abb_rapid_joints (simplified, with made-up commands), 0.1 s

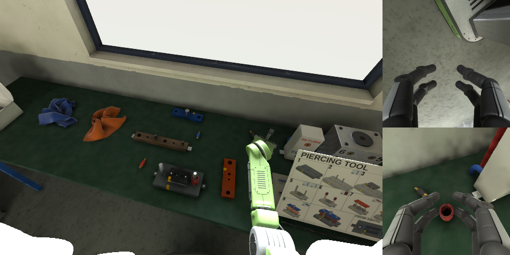R joints 8 -5 28 72 -11 -61 144, 622 -367 905, 61 -46 -65, -60 -80 0, 24, tips 19 -20 146, 18 20 146, -18 22 148, -18 -22 148. L joints 99 -16 14 47 141 53 137, -22 365 574, -31 -1 -95, -60 -78 20, 39, tips 18 28 147, 18 -28 146, -18 -28 146, -18 28 147. Torso joints 800. Base. Head 0 50. Camera 109 0 1643, 64 0 -77, 0 -100 0
T_ROB_R: MoveAbsJ [8.0,-4.7,27.6,71.9,-11.2,-61.1,143.9], v10, fine, tool0;
T_ROB_R: g_MoveTo 24.3;
T_ROB_R: Set_thumb [18.7,-20.3,146.5];
T_ROB_R: Set_index [18.4,20.1,146.4];
T_ROB_R: Set_middle [-18.4,22.1,147.8];
T_ROB_R: Set_ring [-18.4,-22.1,147.8];
T_ROB_L: MoveAbsJ [98.6,-16.2,13.7,47.2,140.5,52.7,136.7], v10, fine, tool0;
T_ROB_L: g_MoveTo 39.4;
T_ROB_L: Set_thumb [18.4,27.8,146.8];
T_ROB_L: Set_index [18.4,-27.5,146.3];
T_ROB_L: Set_middle [-18.4,-27.5,146.3];
T_ROB_L: Set_ring [-18.4,28.1,146.6];
Set_torso [800.4];
Set_base [0.0,0.0,0.0];
Set_head [0.1,50.0];

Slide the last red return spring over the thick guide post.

T_ROB_R: MoveAbsJ [7.3,-6.5,29.7,74.5,-8.6,-62.8,141.3], v150, fine, tool0;
T_ROB_R: g_MoveTo 22.5;
T_ROB_R: Set_thumb [18.6,-19.8,146.2];
T_ROB_R: Set_index [18.4,19.0,146.4];
T_ROB_R: Set_middle [-18.4,16.7,146.1];
T_ROB_R: Set_ring [-18.4,-17.1,146.5];
T_ROB_L: MoveAbsJ [98.7,-16.2,13.7,47.1,140.6,52.6,136.7], v10, fine, tool0;
T_ROB_L: g_MoveTo 39.9;
T_ROB_L: Set_thumb [18.4,28.0,146.9];
T_ROB_L: Set_index [18.4,-27.8,146.7];
T_ROB_L: Set_middle [-18.4,-27.8,146.7];
T_ROB_L: Set_ring [-18.4,28.2,146.2];
